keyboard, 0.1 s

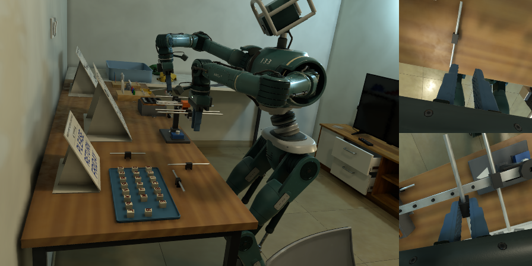R -107 300 1623, 18 98 6, 18 2 -98, 13. L 25 355 1214, -1 100 1, -28 -1 96, 23. Base. Camera 509, 3 30 95, 99 -11 0

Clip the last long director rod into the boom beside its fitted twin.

R> d5 r1 s6 q3 x13
